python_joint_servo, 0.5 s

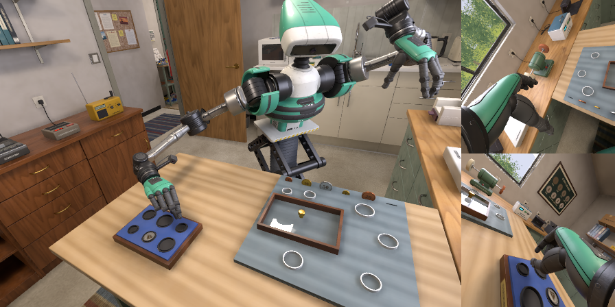R joints 142 126 -120 76 139 -60 -82, 367 -652 85, 59 15 -79, 76 21 61, 5, tips 15 32 125, 15 62 126, 6 43 74, -10 41 66, -21 39 59. L joints 124 27 -73 99 79 -102 68, 493 27 363, 0 0 -100, -100 0 0, 96, tips 15 12 123, 21 -106 124, 4 -106 125, -13 -107 122, -28 -104 102. Torso joints 198. Base. Camera 905 -671 564, -81 31 -49, 39 92 -8
right.servo_j([2.476, 2.203, -2.100, 1.325, 2.428, -1.039, -1.436])
right.gripper.move(0.005)
right.move_thumb(0.015, 0.032, 0.125)
right.move_index(0.015, 0.062, 0.126)
right.move_middle(0.006, 0.043, 0.074)
right.move_ring(-0.010, 0.041, 0.066)
right.move_little(-0.021, 0.039, 0.059)
left.servo_j([2.163, 0.479, -1.281, 1.719, 1.387, -1.776, 1.192])
left.gripper.move(0.096)
left.move_thumb(0.015, 0.012, 0.123)
left.move_index(0.021, -0.106, 0.124)
left.move_middle(0.004, -0.106, 0.125)
left.move_ring(-0.013, -0.107, 0.122)
left.move_little(-0.028, -0.104, 0.102)
torso.move(0.198)
base.move(0.000, 0.000, 0.000)

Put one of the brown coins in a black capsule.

right.servo_j([2.419, 2.086, -2.168, 1.505, 2.408, -1.151, -1.405])
